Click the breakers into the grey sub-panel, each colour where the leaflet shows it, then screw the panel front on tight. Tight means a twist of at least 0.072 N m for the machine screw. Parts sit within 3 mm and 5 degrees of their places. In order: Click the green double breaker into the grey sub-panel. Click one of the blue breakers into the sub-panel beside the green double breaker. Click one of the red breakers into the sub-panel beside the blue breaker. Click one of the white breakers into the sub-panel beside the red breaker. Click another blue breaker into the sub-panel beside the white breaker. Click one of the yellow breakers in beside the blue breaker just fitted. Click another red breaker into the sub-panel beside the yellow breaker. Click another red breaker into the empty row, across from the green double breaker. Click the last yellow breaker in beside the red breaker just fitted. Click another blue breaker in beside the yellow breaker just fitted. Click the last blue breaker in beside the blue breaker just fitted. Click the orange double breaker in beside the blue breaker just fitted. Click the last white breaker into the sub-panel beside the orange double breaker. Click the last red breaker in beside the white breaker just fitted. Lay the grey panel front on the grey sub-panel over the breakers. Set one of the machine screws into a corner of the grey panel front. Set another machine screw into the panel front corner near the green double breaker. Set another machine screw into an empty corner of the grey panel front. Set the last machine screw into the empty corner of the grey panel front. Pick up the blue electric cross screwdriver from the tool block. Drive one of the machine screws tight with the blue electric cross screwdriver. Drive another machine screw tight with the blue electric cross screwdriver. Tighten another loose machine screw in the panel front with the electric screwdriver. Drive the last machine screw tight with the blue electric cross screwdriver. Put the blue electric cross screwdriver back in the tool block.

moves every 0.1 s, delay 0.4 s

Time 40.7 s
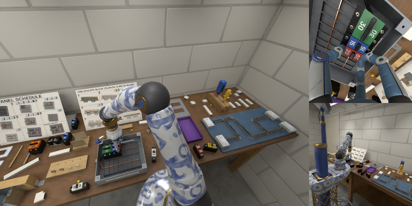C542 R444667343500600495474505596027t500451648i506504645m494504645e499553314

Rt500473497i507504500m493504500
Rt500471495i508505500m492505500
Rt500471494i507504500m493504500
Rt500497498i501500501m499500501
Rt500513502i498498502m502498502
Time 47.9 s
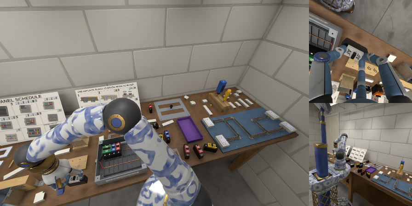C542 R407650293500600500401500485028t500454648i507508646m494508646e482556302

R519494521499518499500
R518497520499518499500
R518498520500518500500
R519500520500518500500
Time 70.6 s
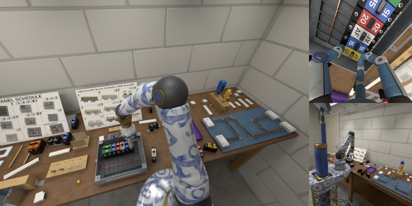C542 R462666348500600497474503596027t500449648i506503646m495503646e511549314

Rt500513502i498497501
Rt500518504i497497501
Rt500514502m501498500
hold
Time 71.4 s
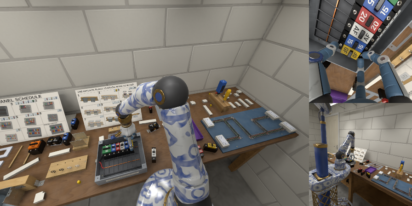C542 R462666349500600497473503596042t500438647i510506647m490506647e511549314

R532486497500503500500
R544493497500504500500
R551498497500504499500
R553499497500505499500
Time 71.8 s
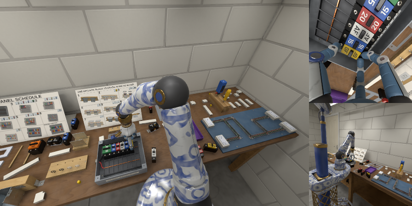C542 R464664349500600497473503596040t500440647i510506647m490506647e514547312

R552499496500506499500
R552499495500506500500
R552499494500506500500
R552499494500506499500
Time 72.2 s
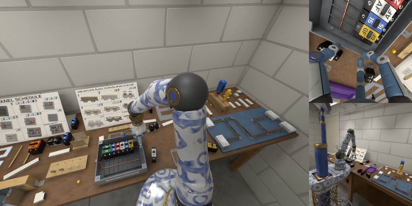C542 R485661347500600498480502598040t500440647i510506647m490506647e522541304

R553499495500506499500
R553499496500506499500
R554499496500506499500
R554499497500506499500
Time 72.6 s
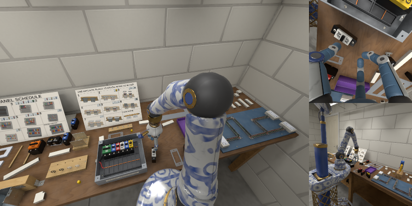C542 R505661345499600498488501599040t500440647i510506647m490506647e529537296

R552500497500505499500
R548501496500504499500e515500497
R538501497500503499500
R527501499500502499500
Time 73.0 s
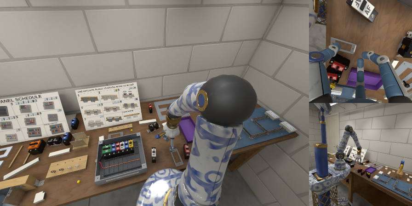C542 R528660344499600499496501600040t500440647i510506647m490506647e535536291

R514501500
R505500500
hold
hold
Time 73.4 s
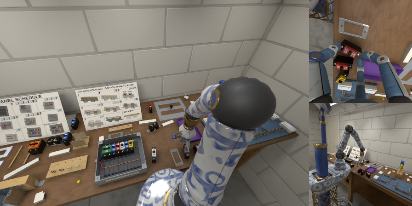C542 R546661342499600499502501600040t500440647i510506647m490506647e540536290

hold
hold
R501508500501500500500
R501516500
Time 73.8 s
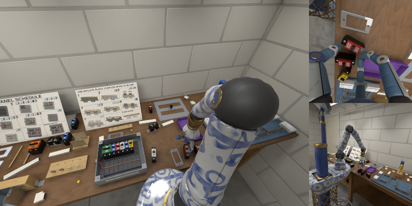C542 R549661342500600499502501600040t500440647i510506647m490506647e540536290

R501518500
R500515500
R500512499
R499509500
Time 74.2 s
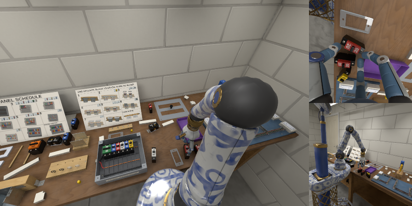C542 R549664342500600500502500600040t500440647i510506647m490506647e542537293

hold
R500502500
Rm501501501
Ri501501501m501502501
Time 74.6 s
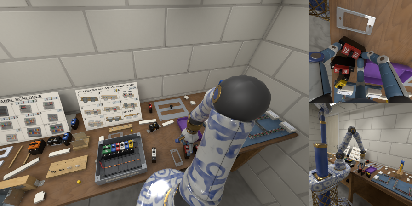C542 R549670342500600500502500600039t500440647i510506646m490505646e544539297

Rt500513500i493497498m508498498
Rt500526501i488494495m513495495
Rt500525500i486493494m515494493
Rt500526499m511495494
Rt500529495i492493494m505496496
Rt500532492i490490491m503496497
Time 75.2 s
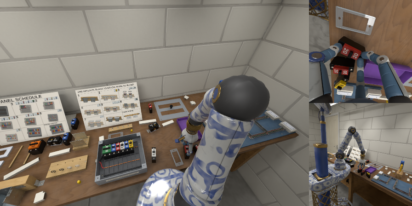C542 R549670342500600500502500600029t500447647i507504646m494504646e544539298

Ri490486490m504492495
Ri489481488m506485492
Rt500528493i490478488m508479489
Rm510478488
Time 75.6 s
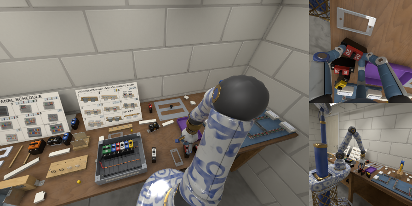C542 R549670342500600499502501600029t500454648i506509646m494509647e544539298

hold
hold
R500491500
R498478500
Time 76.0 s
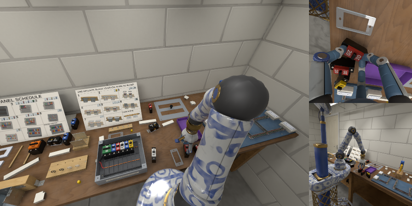C542 R549670342500600499502501600028t500454648i505508645m493507645e544539298

R491464500501499500500
R482456501500498500500
R469457503500497500500
R459464504500495500500
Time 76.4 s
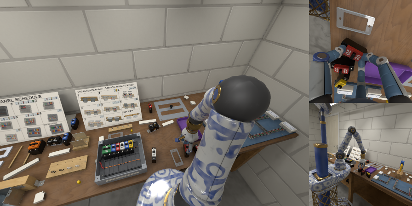C542 R548666342500600500502500600027t500453648i505507645m493507645e542538294

R450474504500494500500
R444482504499494500500
R441488505499494501500
R441492506499493501500
